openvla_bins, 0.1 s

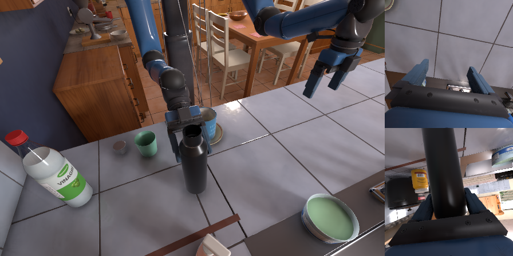R 3 67 464, 28 92 -28, 95 -24 18, 72. L 403 -122 555, 5 71 70, 93 -29 23, 94. Camera 559, -5 -71 -70

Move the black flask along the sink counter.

136 129 134 128 125 125 157 128 128 128 128 128 128 255
